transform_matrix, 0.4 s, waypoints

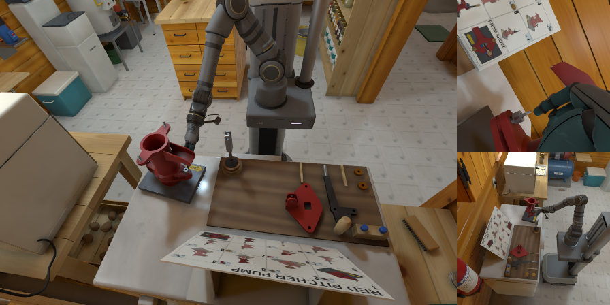R 424 -289 118, 40 -28 -87, 91 3 41, 51, tips 13 -4 105, 13 82 105, 5 36 63. Base. Camera 880 -30 722, -61 -15 -78, -13 99 -9
matrix: 0.088 0.912 0.402 0.424 0.959 0.032 -0.282 -0.289 -0.270 0.410 -0.871 0.118; gripper: 0.051; thumb: 0.013 -0.004 0.105; index: 0.013 0.082 0.105; middle: 0.005 0.036 0.063
base: 0.000 0.000 0.000

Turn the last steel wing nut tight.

matrix: -0.016 0.919 0.394 0.425 0.932 0.156 -0.327 -0.294 -0.362 0.362 -0.859 0.119; thumb: 0.013 -0.004 0.104; index: 0.013 0.082 0.106; middle: 0.005 0.036 0.062
